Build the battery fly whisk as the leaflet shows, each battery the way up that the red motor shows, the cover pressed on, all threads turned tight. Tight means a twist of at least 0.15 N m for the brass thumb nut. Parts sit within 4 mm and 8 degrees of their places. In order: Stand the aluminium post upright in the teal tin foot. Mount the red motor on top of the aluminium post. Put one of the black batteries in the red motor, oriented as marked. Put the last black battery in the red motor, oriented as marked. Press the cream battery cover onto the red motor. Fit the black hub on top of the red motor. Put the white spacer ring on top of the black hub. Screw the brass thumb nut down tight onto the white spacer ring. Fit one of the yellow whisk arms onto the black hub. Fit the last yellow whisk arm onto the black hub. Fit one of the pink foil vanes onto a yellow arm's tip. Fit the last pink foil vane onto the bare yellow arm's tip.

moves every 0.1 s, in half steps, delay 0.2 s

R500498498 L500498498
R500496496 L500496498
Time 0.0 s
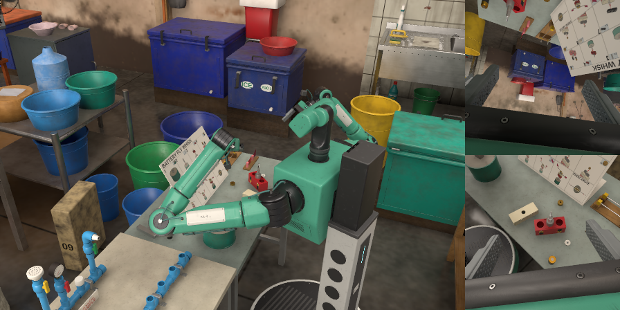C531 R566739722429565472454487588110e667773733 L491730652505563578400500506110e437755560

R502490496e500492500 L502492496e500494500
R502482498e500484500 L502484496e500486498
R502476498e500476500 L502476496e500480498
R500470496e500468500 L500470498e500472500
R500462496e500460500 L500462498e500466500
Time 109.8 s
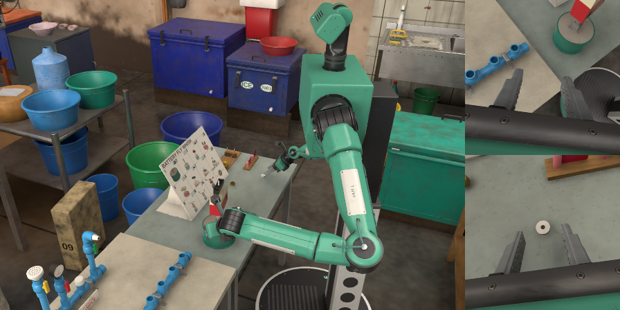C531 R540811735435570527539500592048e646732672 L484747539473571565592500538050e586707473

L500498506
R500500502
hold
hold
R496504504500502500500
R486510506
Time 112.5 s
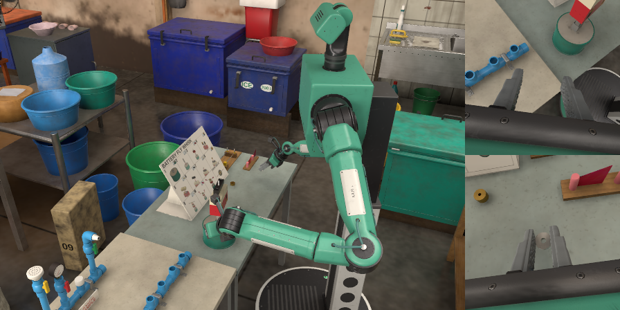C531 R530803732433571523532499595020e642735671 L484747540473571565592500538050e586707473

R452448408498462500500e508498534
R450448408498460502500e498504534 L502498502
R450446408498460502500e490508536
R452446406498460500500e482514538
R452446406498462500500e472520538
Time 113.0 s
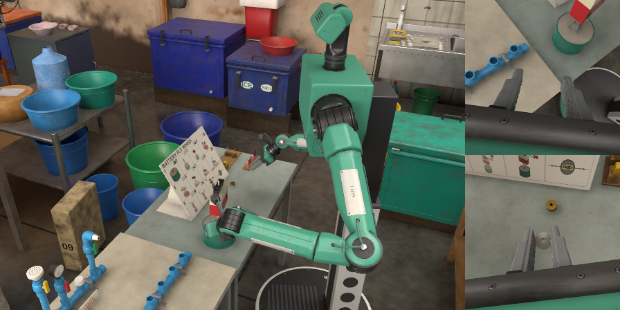C531 R517788707430571499498500600020e644734677 L484747539473571565592500538050e586707473

R452446408498462500500
R454448408498462500500
R454446408498462500500
R454446408498462500500
R454446408500460500500
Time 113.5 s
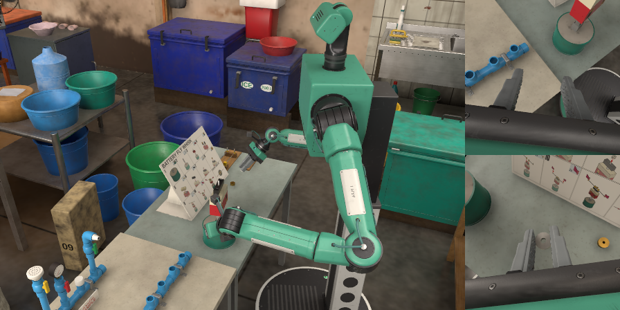C531 R505774682435571475464500593020e636740686 L484748539473571565592500538050e586707473

R456446408500460502500e408538522
R456444408498462502500e398536512
R458444410498462500500e388532508
R458444410498462500500e380526504
R458444408498462500500e376518495
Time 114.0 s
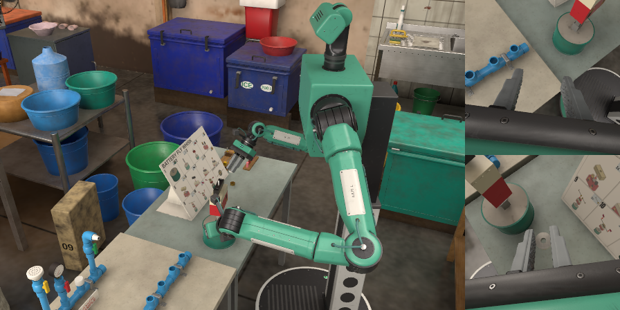C531 R493760657447571454434499575020e613749692 L484748540473571565592500538050e586707473

R458444410498462500500e372512487
R462446414498462500500e376504479
R466452422498466500500e388498476
R474462440498474500500e416494478
R486474462498484500500
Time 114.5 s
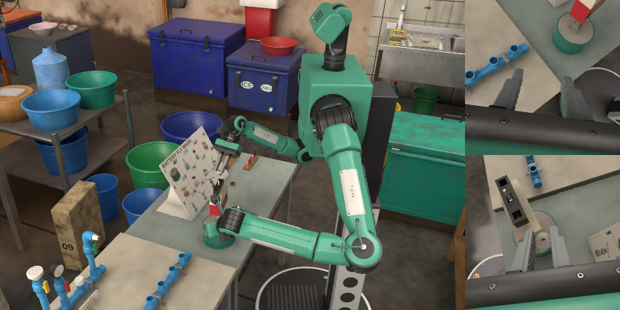C531 R481746633466572439412500548020e580754691 L484748539473571565592500538050e586707473

R494486484500492500500
hold
R502498502
hold
R502498500
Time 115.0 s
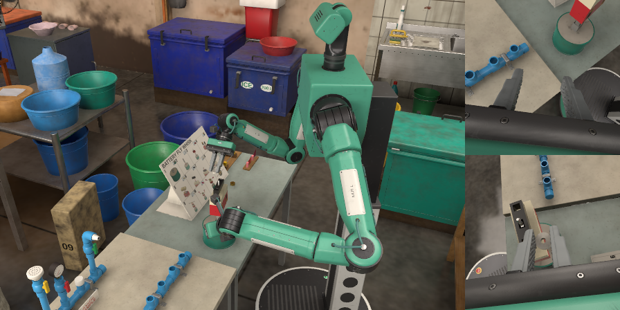C531 R478742626473572436408500538020e567753688 L484747540473571565592500538050e586707473

R504496494498500502500
R508496486
R514494472
R516492460500500502500
R516492456500500504500e506502470
R516494460
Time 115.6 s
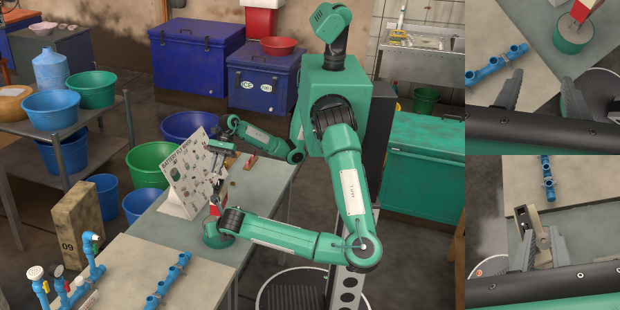C531 R479741622473571435408500538020e568753686 L484748540473571565592500538050e586707473

R512500474
R508506488
R504506498
hold
hold
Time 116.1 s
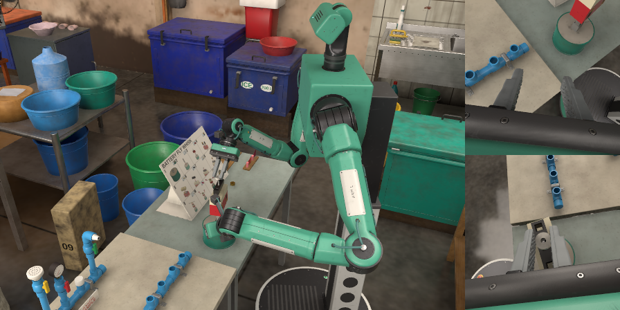C531 R482741613472571435408498538020e569753681 L484748539473571565592500538050e586707473

hold
hold
hold
R504498502
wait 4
R502500502
R502502502
R502506502
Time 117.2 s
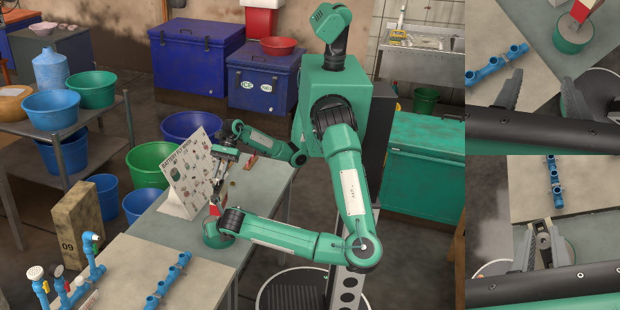C531 R482741613472571435408498538020e570753681 L484748539473571565592500538050e586707473

R502510502
R502510502
R502510502
R502510502
R502510502
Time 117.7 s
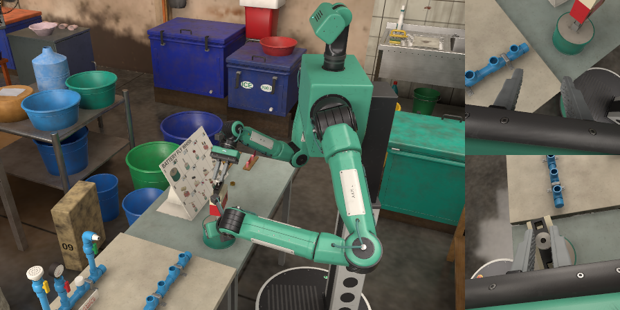C531 R482744613472571435408498538020e571753681 L484748540473571565592500538050e586707473

R502510502
R502510502
R502510502
R502510504e510500496
R502510504e510500494
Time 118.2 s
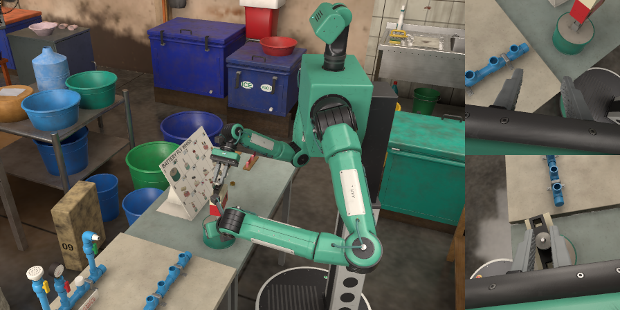C531 R482747613472571435408498538020e572753682 L484748540473571565592500538050e586707473

R504512502e508502498
R502498502e496500500
hold
R498498500500500500500
hold
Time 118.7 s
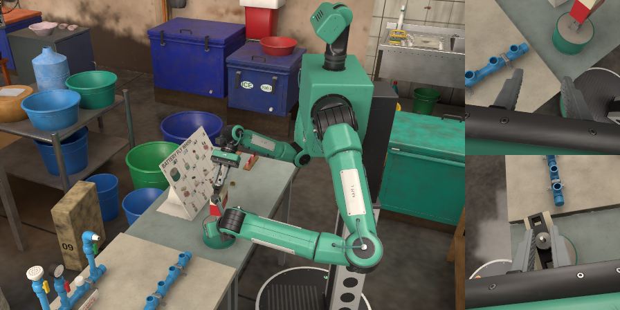C531 R483748613471570435408498538020e574753682 L484747540473571565592500538050e586707473

R504498502
hold
hold
R502498502500500500517
hold
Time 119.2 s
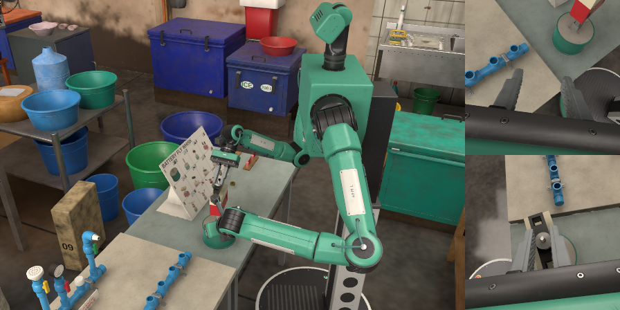C531 R482748613472571435408498538020e573753682 L484748540473571565592500538050e586707473

hold
hold
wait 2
R504490508
R508480516
R512468530
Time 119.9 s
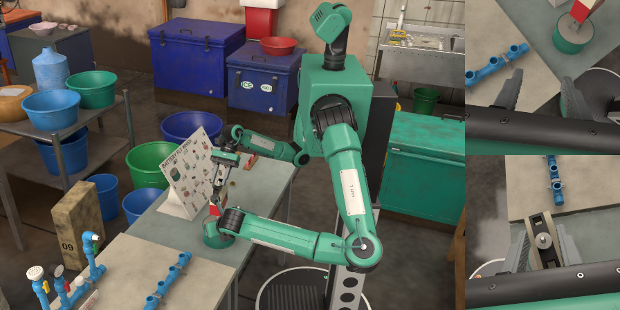C531 R482748613472571435408498538037e573753682 L484748540473571565592500538050e586707473

R518464544502494500500
R522488564508482498500e482496548
R522522578514470496500e482492568
R520548586516464494500e482488582
R518562588518460496500e484484586
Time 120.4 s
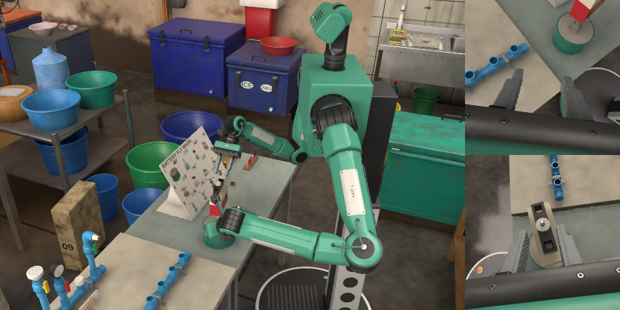C531 R486742622476573436406497533037e571753689 L484748539473571565592500538050e586707473

R518568588520458498500e488482584
R518568588522458498505e488478578
R518566588522458500500e490474574
R518566588520458502500e494474572
R516566590520460504500e498472570
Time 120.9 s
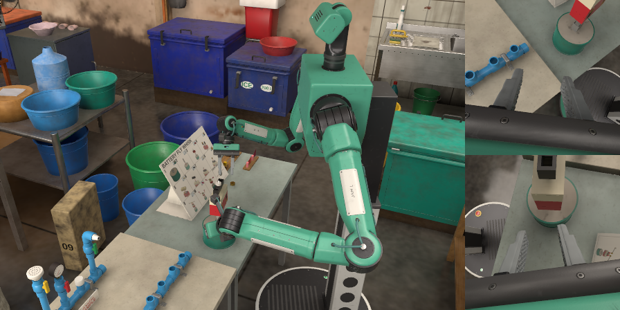C531 R490758645500584446400498497042e569749711 L484747540473571565592500538050e586707473

R514566590520460506500e498472566
R514566590520458508500e502470560
R512566590520458510500e504470556
R512566590518460510500e508470554
R512566590518460512509e510470552
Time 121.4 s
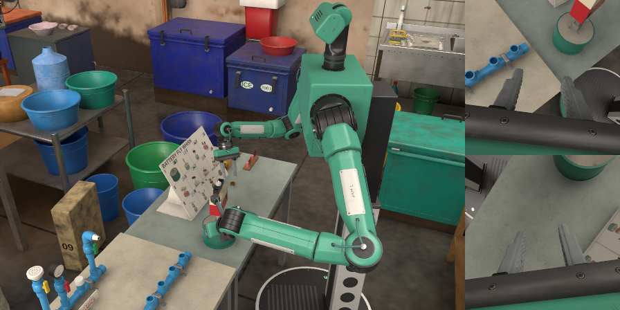C531 R494776669514593466409499459042e569741729 L484748540473571565592500538050e587707473

R510564590516460514500e512470548
R508564588516460514500e516470544
R508566588514460516500e518470540
R508564586512460518500e520472538
R508560582512462516500e520474534
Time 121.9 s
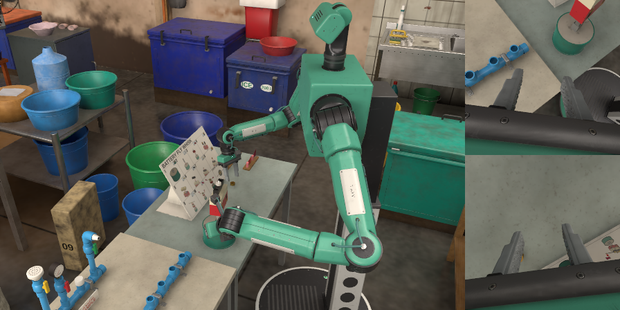C531 R496794693513598487430500428051e572733743 L484747540473571565592500538050e586707473

R506554574510466516500e518478528
R504540556506474514500
R504526536504482508500
R502512518502492504500
hold
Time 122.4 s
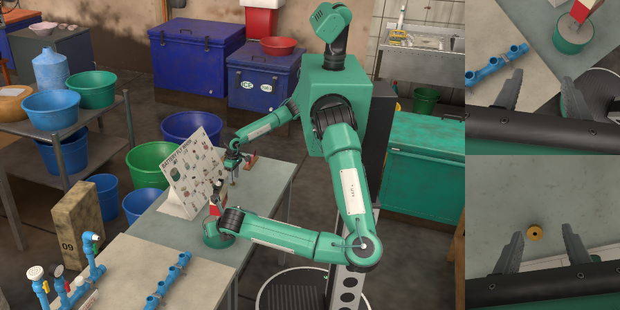C531 R498810713501600499457499410051e578726751 L484747540473571565592500538050e586707473

R502498500
hold
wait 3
R500498498
hold
hold
